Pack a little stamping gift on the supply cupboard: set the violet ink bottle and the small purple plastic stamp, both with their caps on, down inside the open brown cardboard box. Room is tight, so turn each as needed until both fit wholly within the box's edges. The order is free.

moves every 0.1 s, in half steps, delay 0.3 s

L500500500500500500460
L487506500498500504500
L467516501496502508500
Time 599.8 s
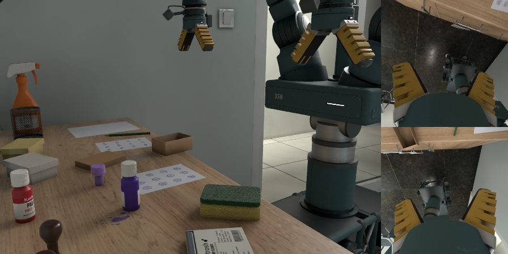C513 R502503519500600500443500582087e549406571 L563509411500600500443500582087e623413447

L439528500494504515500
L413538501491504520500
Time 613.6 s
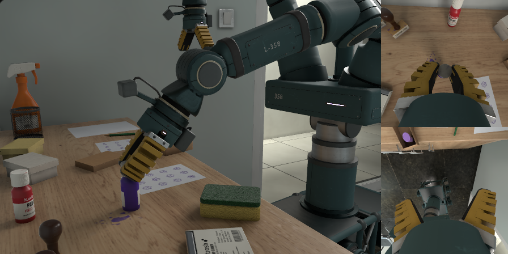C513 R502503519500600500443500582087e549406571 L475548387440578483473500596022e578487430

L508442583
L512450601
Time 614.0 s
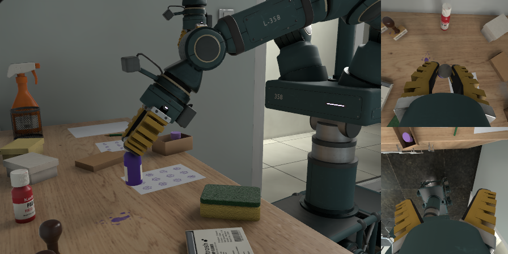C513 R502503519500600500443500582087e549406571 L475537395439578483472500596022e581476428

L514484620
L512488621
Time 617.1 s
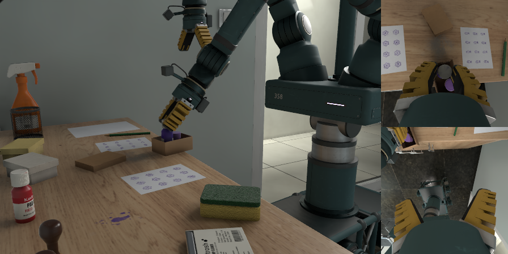C513 R502503519500600500443500582087e549406571 L484547466440578482472500596037e567444464

hold
L515488503500500500540
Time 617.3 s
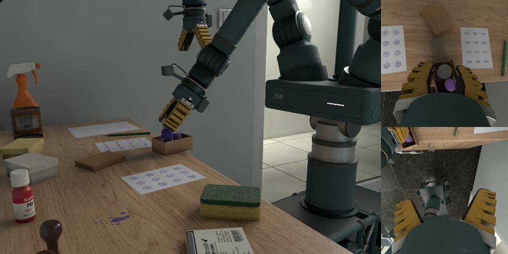C513 R502503519500600500443500582087e549406571 L484547466440578482472500596038e567444464

L531474506500500500540
L550460508500500500540
L563454505500500500540
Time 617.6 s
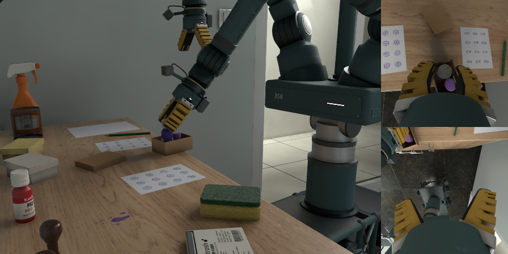C513 R502503519500600500443500582087e549406571 L484547466440578482472500596038e567444464

L583448498500500500540
L594450489500500500529e574438474
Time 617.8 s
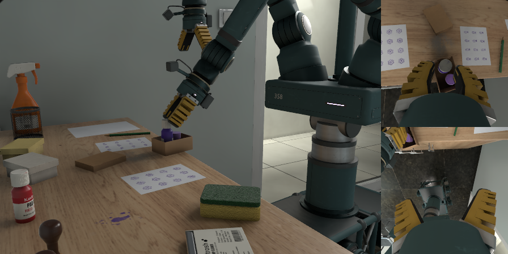C513 R502503519500600500443500582087e549406571 L488543467440578482472500596038e569441463

L593458484e574446477
L583468482e566458477
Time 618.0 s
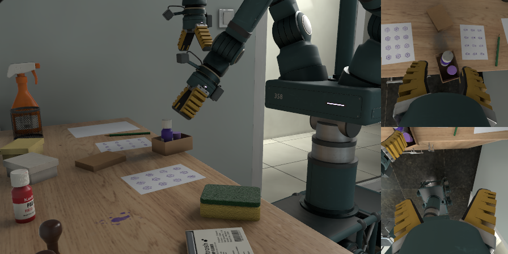C513 R502503519500600500443500582087e549406571 L496538467440578482472500596070e574436461

L563480485e549472481
L545488489e534480488
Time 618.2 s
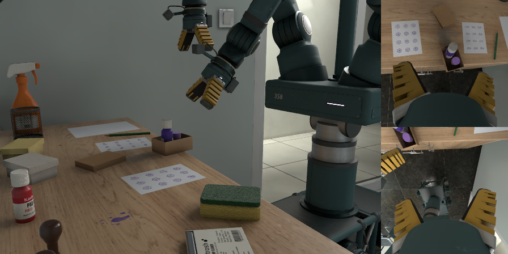C513 R502503519500600500443500582087e549406571 L506533466439578482472500596087e582430458

L523496494
hold
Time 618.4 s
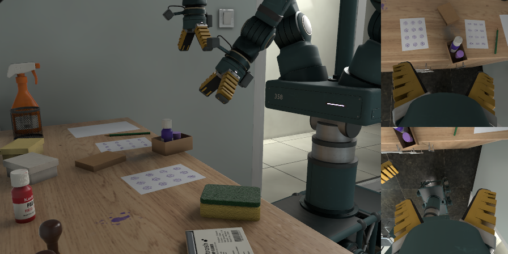C513 R502503519500600500443500582087e549406571 L513530464440578482472500596087e589425456

hold
L500500500
